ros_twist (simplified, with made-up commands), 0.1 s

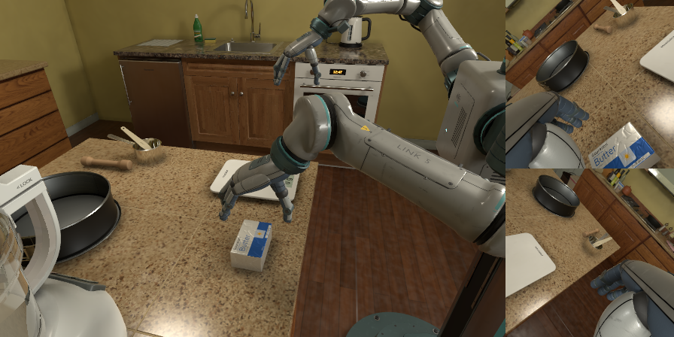R 530 -95 225, 0 0 -100, 94 35 0, 93, tips 15 -10 122, 21 103 119, 4 105 123, -13 105 119, -28 101 98. L 510 366 111, -1 -1 -100, -100 -2 1, 93, tips 15 10 122, 21 -102 119, 4 -103 123, -13 -103 121, -28 -97 101. Camera 367 809 482, 27 -81 -51, -95 -30 -2

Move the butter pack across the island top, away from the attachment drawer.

right_twist: {linear: {x: 0.000, y: 0.000, z: 0.000}, angular: {x: 0.00, y: 0.00, z: 0.00}}
right_gripper: {position: 0.093}
right_thumb: {thumb_x: 0.000, thumb_y: 0.000, thumb_z: 0.000}
right_index: {index_x: 0.000, index_y: 0.000, index_z: 0.000}
right_middle: {middle_x: 0.000, middle_y: 0.000, middle_z: 0.000}
right_ring: {ring_x: 0.000, ring_y: 0.000, ring_z: 0.000}
right_little: {little_x: 0.000, little_y: 0.000, little_z: 0.000}
left_twist: {linear: {x: -0.096, y: 0.061, z: 0.141}, angular: {x: 0.00, y: 0.00, z: 0.00}}
left_gripper: {position: 0.093}
left_thumb: {thumb_x: 0.000, thumb_y: 0.000, thumb_z: 0.000}
left_index: {index_x: 0.000, index_y: 0.000, index_z: 0.000}
left_middle: {middle_x: 0.000, middle_y: 0.000, middle_z: 0.000}
left_ring: {ring_x: 0.000, ring_y: -0.014, ring_z: -0.005}
left_little: {little_x: 0.000, little_y: 0.000, little_z: 0.000}
